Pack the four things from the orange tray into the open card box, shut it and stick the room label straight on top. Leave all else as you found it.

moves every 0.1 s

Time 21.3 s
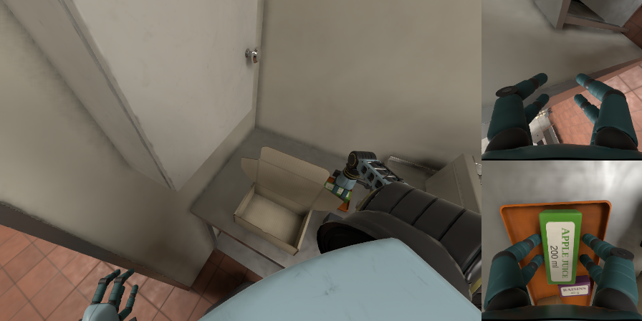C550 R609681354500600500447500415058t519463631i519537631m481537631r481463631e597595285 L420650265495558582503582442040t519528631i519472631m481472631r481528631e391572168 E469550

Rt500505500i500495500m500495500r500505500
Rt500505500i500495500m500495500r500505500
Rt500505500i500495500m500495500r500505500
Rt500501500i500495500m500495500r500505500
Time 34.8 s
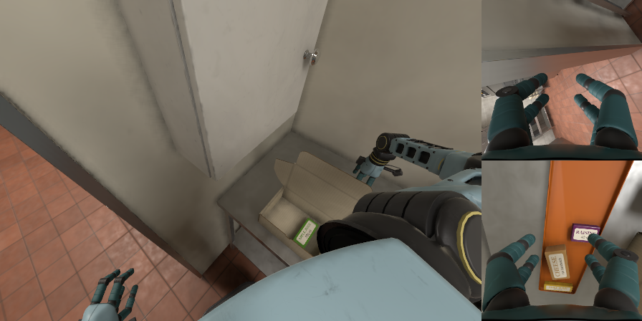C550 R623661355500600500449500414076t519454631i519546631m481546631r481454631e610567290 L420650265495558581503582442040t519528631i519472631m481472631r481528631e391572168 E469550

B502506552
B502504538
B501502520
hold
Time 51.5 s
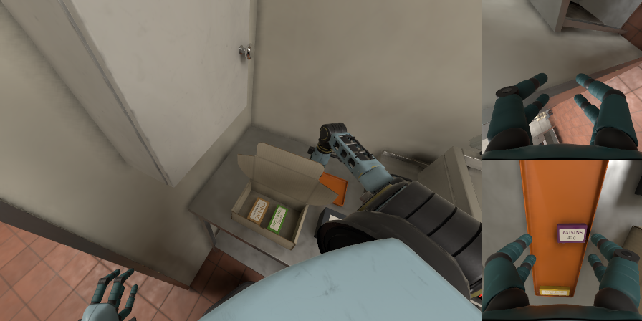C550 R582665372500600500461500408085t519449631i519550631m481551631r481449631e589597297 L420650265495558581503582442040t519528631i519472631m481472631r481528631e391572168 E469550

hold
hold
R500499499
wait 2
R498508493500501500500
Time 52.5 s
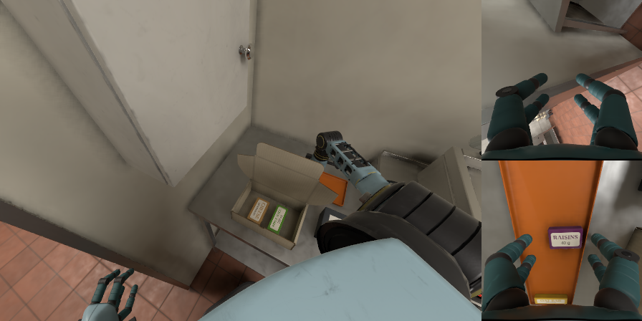C550 R580673369500600500458500409085t519449631i519550631m481551631r481449631e588599295 L420650265495558582503582442040t519528631i519472631m481472631r481528631e391572168 E469550

R499523498
R500517499
R500511500
R502506502
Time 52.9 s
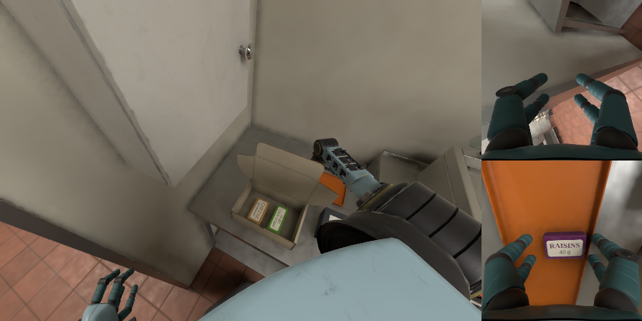C550 R580680369500600500458500409085t519449631i519550631m481551631r481449631e585601296 L420650265495558581503582442040t519528631i519472631m481472631r481528631e391572168 E469550

R503502506
R505500508
R505500509
R504501506
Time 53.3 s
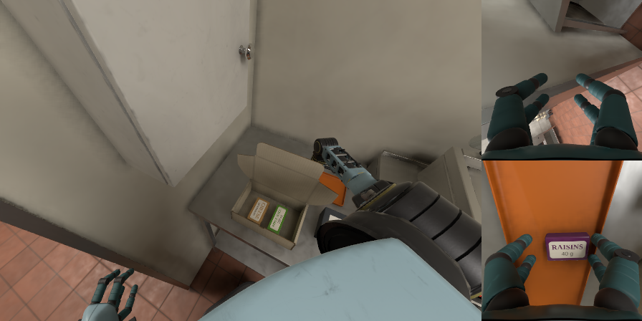C550 R581681371500600500458500409085t519449631i519551631m481551631r481449631e583601299 L420650265495558582503582442040t519528631i519472631m481472631r481528631e391572168 E469550

R502503503
R500505500
R500506499
R500505499
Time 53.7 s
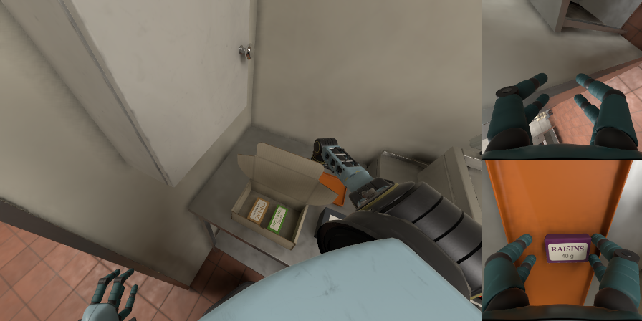C550 R582683372500600500458500409085t519449631i519551631m481551631r481449631e582601300 L420650265495558582503582442040t519528631i519472631m481472631r481528631e391572168 E469550

R500503499
hold
Rt500506500i500495500m500496500r500505500
hold
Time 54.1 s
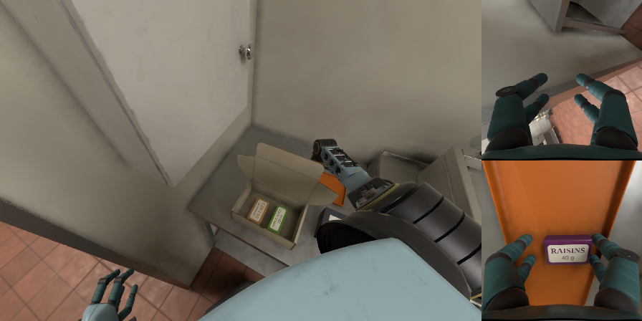C550 R582684372500600500458500409084t519450631i519550631m481551631r481450631e581601301 L420650265495558581503582442040t519528631i519472631m481472631r481528631e391572168 E469550

Rt500506500i500495500m500496500r500505500
Rt500506500i500495500m500496500r500505500
Rt500506500i500495500m500495500r500505500
Rt500506500i500495500r500505500
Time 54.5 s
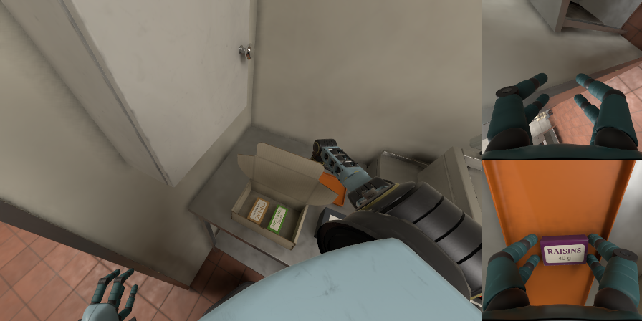C550 R582684372500600500458500409070t519458631i519544631m481546631r481456631e581601301 L420650265495558582503582442040t519528631i519472631m481472631r481528631e391572168 E469550

Rt500506500i500495500m500495500r500505500
Rt500501500i500495500m500495500r500505500
Ri500499500m500501500r500505500
Rm500501500r500505500
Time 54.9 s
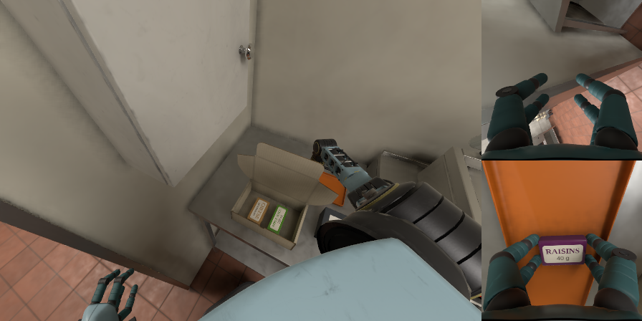C550 R582684372500600500458500409066t519460631i519542631m481544631r481461631e581601301 L420650265495558582503582442040t519528631i519472631m481472631r481528631e391572168 E469550

Rm500499500r500501500
Rt500504500i500493500m500492500r500505500
Rt500508499i500487499m500487499r500510499
Rt500510499i500483499m500484499r500514498
Ri500485499m500486499
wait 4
R501498499
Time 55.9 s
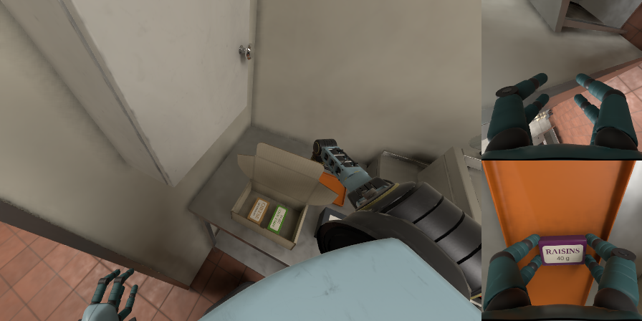C550 R582684372500600500458500409063t519461631i519541631m481542631r481463631e581601301 L420650265495558582503582442040t519528631i519472631m481472631r481528631e391572168 E469550

hold
hold
hold
R500489499
R501478498
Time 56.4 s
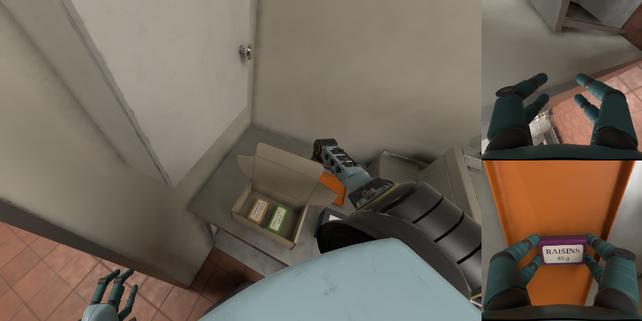C550 R582683372500600500458500409063t519461630i519541631m481542631r481463631e582601300 L420650265495558581503582442040t519528631i519472631m481472631r481528631e391572168 E469550

R503466496
R506461491500502500500
R516463477500508500500e528492473
R525468463499514500500e530494461
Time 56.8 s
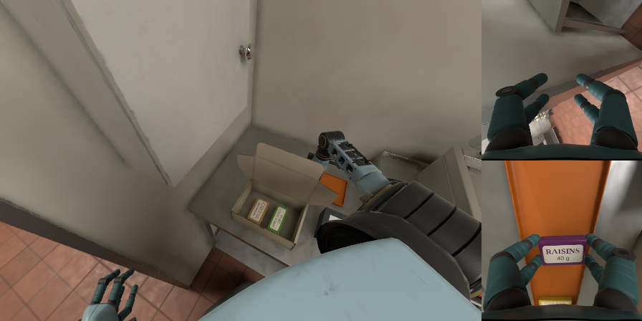C550 R584671369500600501456501410063t519462630i519541631m481542631r481463631e590598295 L420650265495558582503582442040t519528631i519472631m481472631r481528631e391572168 E469550

R534475452499519501500e528495451
R537479448499520501500e524496448
R539481447499521500500e518496447
R539481446499521500500
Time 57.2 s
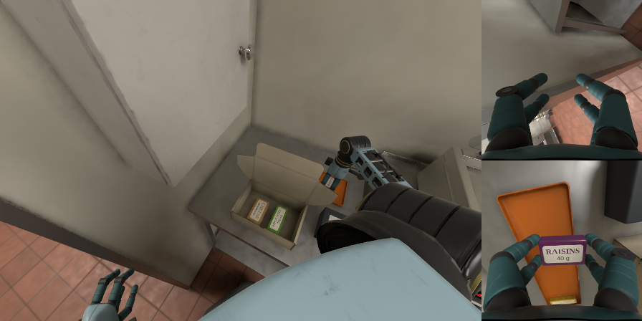C550 R595663353500600501437500423063t519462630i519541631m481542631r481463631e598597277 L420650266495558582503582442040t519528631i519472631m481472631r481528631e391572168 E469550

R535482444499521500500
R530484441499522500500
R519486439499523499500
R507489437499523499500
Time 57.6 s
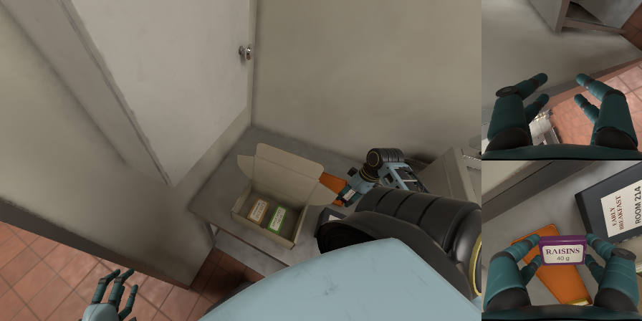C550 R606657334500600501419500441063t519462630i519541631m481542631r481463631e599596257 L420650266495558582503582442040t519528631i519472631m481472631r481528631e391572168 E469550

R492493436499523500500
R481496437499522500500e473501440
R472498440499522501500e465503443
R465500445499522501500e452509449
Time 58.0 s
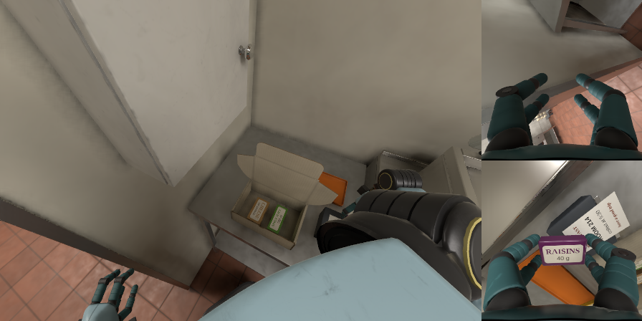C550 R601655313501600501406501465063t519462630i519541631m481542631r481463631e591596236 L420650266495558582503582442040t519528631i519472631m481472631r481528631e391572169 E469550

R458500457499523501500e449511460
R452500471499523501500e453512473
R445500489499523501500e462515489
R441500505499523501500e474518504
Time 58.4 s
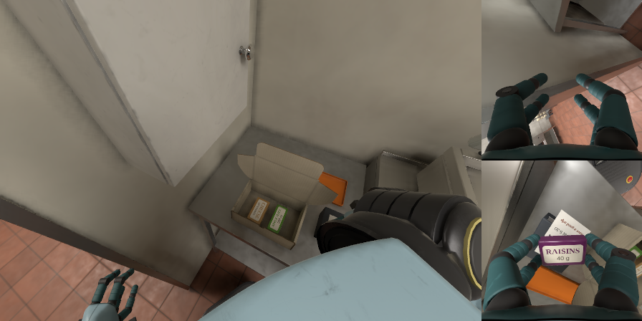C550 R586655301500600501400501491063t519462630i519541631m481542631r481463631e575599225 L420650266495558582503582443040t519528631i519472631m481472631r481528631e392572169 E469550

R439499518499522501500
R439499525499521501500
R439499528499521501500
R439499529500521501500
